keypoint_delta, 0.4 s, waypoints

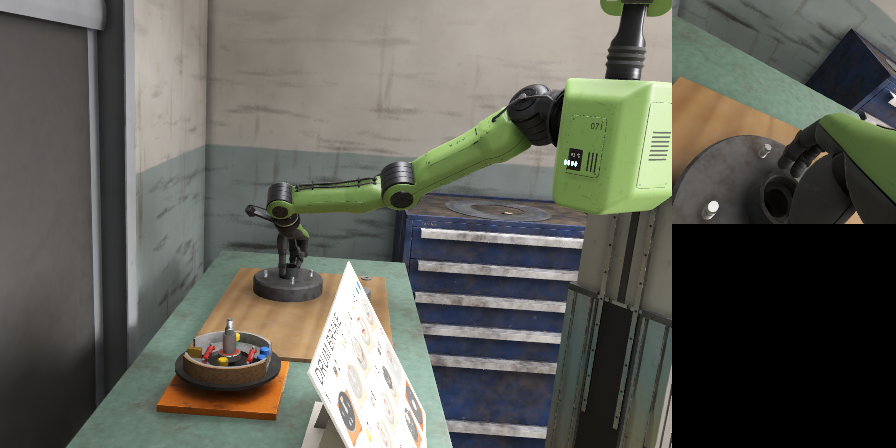R -93 486 1591, 0 100 0, 33 0 94, 62, tips 15 10 125, 23 87 126, 6 87 125, -10 40 65. Base. Camera 1380, 1 22 97, 100 -6 0

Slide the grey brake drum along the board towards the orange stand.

R500510501505501504496501497t500498500i500497500m501497500r500500501 B500500500
